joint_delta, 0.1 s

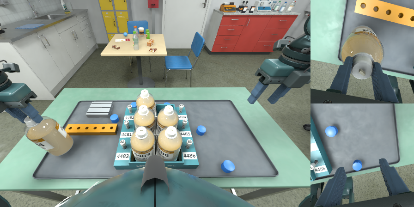R joints 121 72 -105 114 -75 99 -138, 386 -333 276, 0 0 -100, 0 -100 0, 54. L joints 134 85 -125 119 98 -97 33, 347 392 227, -1 0 -100, 1 -100 0, 31. Torso joints 421. Base. Head 0 45. Camera 111 1 531, 71 0 -71, 0 -100 0

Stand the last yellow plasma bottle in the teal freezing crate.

R500501500501499499500500 L538468567464563418505469 B500500500
